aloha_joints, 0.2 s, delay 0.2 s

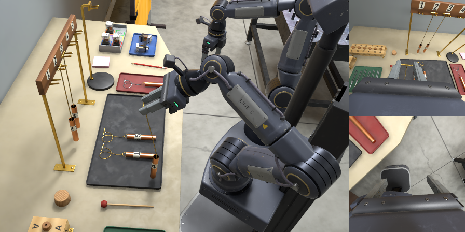R joints -24 8 -14 104 -19 73 16, 390 -212 154, 0 0 -100, 0 -100 0, 110. L joints -6 -37 10 112 -46 71 41, 292 354 357, 65 40 -65, 53 -85 0, 34. Torso joints 400. Camera -98 844 966, 36 -60 -72, -81 -58 8
[-0.105, -0.647, 0.178, 1.947, -0.810, 1.241, 0.723, 0.31, -0.426, 0.147, -0.249, 1.815, -0.324, 1.266, 0.288, 1.00, 0.400]

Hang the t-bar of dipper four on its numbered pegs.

[-0.041, -0.514, 0.274, 1.877, -0.893, 1.168, 0.838, 0.26, -0.426, 0.147, -0.249, 1.815, -0.324, 1.265, 0.287, 1.00, 0.400]
